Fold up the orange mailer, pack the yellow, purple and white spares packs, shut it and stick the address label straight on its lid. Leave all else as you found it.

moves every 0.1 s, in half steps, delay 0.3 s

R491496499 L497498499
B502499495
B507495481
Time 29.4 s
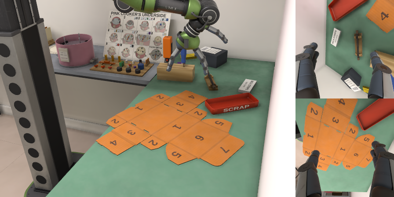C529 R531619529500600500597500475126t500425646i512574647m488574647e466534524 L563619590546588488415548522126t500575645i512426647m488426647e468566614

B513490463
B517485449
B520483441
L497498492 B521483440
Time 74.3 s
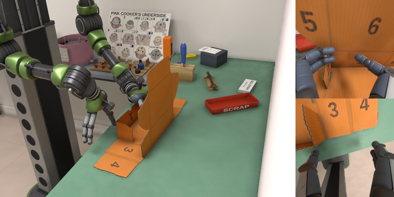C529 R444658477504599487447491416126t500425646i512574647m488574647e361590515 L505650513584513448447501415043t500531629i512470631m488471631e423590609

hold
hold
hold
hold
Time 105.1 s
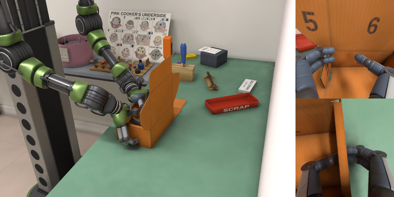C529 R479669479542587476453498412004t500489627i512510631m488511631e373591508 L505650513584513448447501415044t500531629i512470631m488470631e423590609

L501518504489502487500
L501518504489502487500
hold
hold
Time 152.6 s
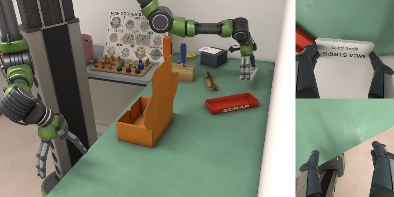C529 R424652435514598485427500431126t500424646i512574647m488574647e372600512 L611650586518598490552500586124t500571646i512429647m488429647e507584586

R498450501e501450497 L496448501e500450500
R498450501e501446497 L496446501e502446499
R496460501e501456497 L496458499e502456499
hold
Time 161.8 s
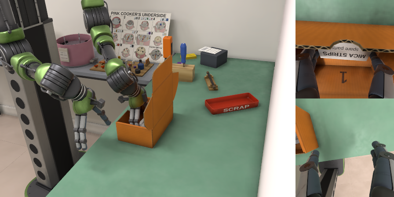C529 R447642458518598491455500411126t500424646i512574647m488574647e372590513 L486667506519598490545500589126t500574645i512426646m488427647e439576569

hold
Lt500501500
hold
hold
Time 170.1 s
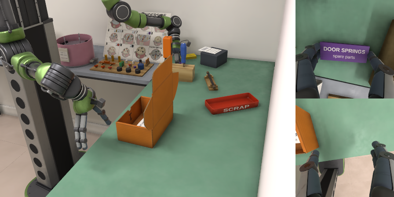C529 R447642458518598490455500411126t500424646i512574647m488574647e372590513 L534668654521598496481500402115t500566646i512434647m488434647e455582634

L529402511507498491500
L554388514514494484500
L577378502518494479500
L586376479520498478500
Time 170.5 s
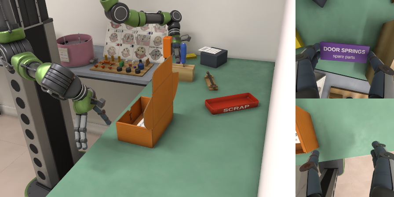C529 R447642458518598490455500411126t500424646i512574647m488574647e372590513 L535657655522598497481501402115t500566646i512434647m488434647e452584633

L583384440520504478500
L570398406518508479500
L550420373515512484500
L528440354511516490500
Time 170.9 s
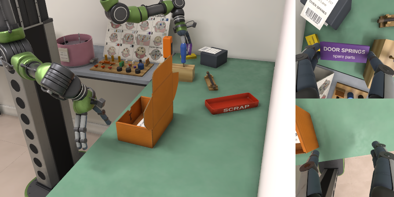C529 R447642458518598490455500411126t500424646i512574647m488574647e372590513 L548637654532594507484513402115t500566646i512434647m488434647e455583631

L503460344511520494500
L483474340509520497500
L464486341509522501500t500491502m500506501
L447496343510522503500
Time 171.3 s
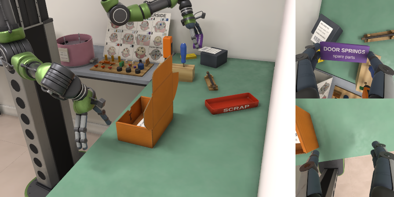C529 R447642458518598490455500411126t500424646i512574647m488574647e372590513 L557624633541590513478523405115t500566646i512434647m488434647e455584623

L432502348510520505500
L419508353513518506500
L407510361515516505500
L400512366514514503500
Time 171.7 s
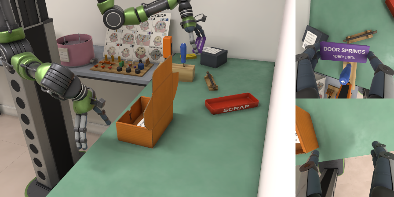C529 R447642458518598490455500411126t500424646i512574647m488574647e372590513 L551622607542590513467529410115t500566646i512434647m488434647e448587615

L394514370513510500500
L391516374511508496500
L392518373506504494500
L398520371500500494500
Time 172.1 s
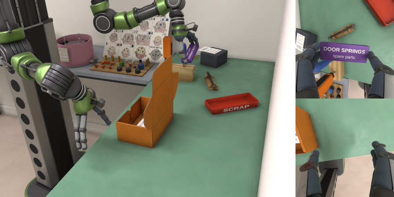C529 R447642458518598490455500411126t500424646i512574647m488574647e372590513 L536624583541589518458536417115t500566646i512434647m488434647e438589610

L405522366492498495500
L412526364484496497500
L416532362477496502500
L420536361473494508500
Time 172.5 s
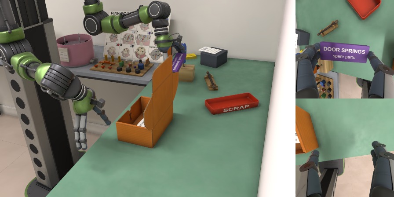C529 R447642458518598490455500411126t500424646i512574647m488574647e372590513 L518627561545587520458541419115t500566646i512434647m488434647e430590610

L421538363469494515500
L421538363470494522500
L419538365470494528500
L421536371471494532500
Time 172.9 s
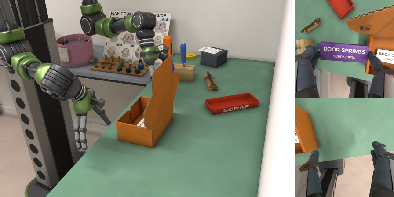C529 R447642458518598491455500411126t500424646i512574647m488574647e372590513 L504633537543589512460530413115t500566646i512434647m488434647e429590608

L432532393477494530500
L447526419482494526500
L468516454487496517500
L484508480
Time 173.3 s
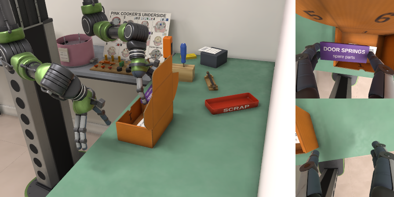C529 R447642458518598491455500411126t500424646i512574647m488574647e372590513 L490639514529596498461510409115t500566646i512434647m488434647e431589601

hold
L500498500
hold
hold
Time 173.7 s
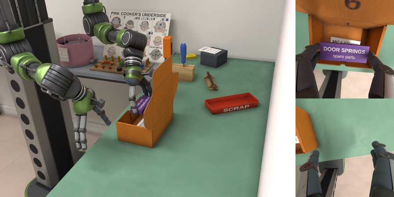C529 R447642458518598491455500411126t500424646i512574647m488574647e372590513 L485642506520598493462500407115t500566646i512434647m488434647e433588599

hold
hold
L499500504
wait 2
L501498502
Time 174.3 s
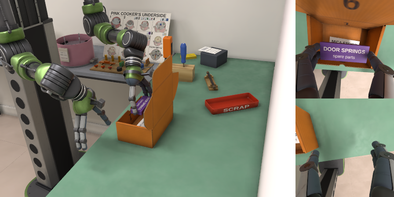C529 R447642458518598491455500411126t500424646i512574647m488574647e372590513 L485642506519598492462500407115t500566646i512434647m488434647e433588599

hold
hold
L499526503
L501556502
L501584504
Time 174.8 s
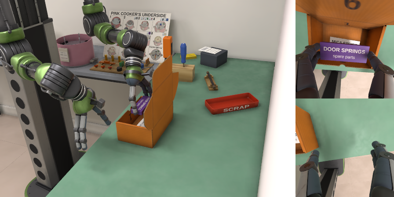C529 R447642458518598491455500411126t500424646i512574647m488574647e372590513 L485643506519598492462500407115t500566646i512434647m488434647e433588599

L503594501
L501584502
L501562502
L499534503
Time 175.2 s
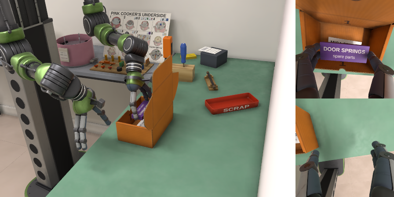C529 R447642458518598491455500411126t500424646i512574647m488574647e372590513 L485652506519598492462500407115t500566646i512434647m488434647e433588598

L499514503500500500500
L499504503
hold
hold
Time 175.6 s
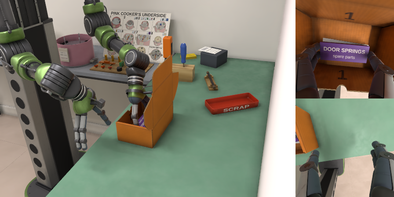C529 R447642458518598491455500411126t500424646i512574647m488574647e372590513 L486662506519598492462500407115t500566646i512434647m488434647e434588597

hold
Lt500495501i500504501m500503501
Lt500499500i500500501m500500501
Lt500502500i500498500m500498500
Lt500503500i500498500m500498500
Lt500504500i500497500m500497500
Lt500507500i500494500m500494500
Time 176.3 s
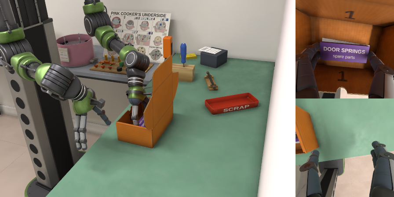C529 R447642458518598491455500411126t500424646i512574647m488574647e372590513 L486663506519598492462500407117t500566646i512432647m488432647e434588596

Lm500495499
Lt500504499i500497499
hold
hold
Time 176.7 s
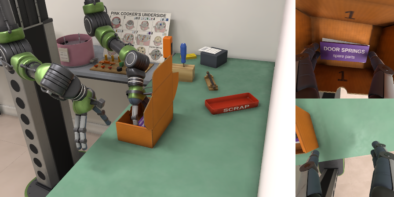C529 R447642458518598491455500411126t500424646i512574647m488574647e372590513 L486663506519598492462500407126t500573646i512427647m488426647e434588596

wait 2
L499484503
L497460503
L495426504
L494390506
